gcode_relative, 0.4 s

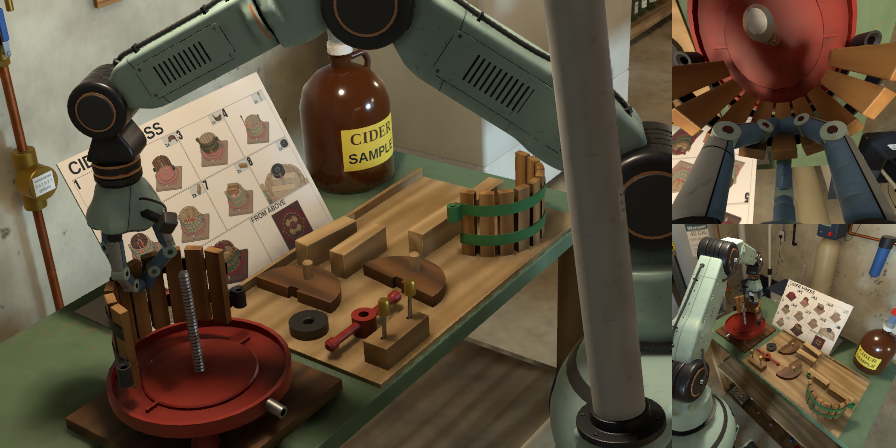R 529 304 172, 1 2 -100, 57 82 2, 6, tips 0 -10 143, 6 -1 140, -14 8 144. Base. Camera -475 1050 865, 58 -67 -46, -78 -62 -8

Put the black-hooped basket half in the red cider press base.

G91 G1 X-5.9 Y-4.3 Z-20.7 A0.6 B1.5 C0.0 S5.0
M100 (thumb) 1.0 0.0 -0.8
M100 (index) 0.0 1.1 1.0
M100 (middle) -0.5 -1.6 0.0
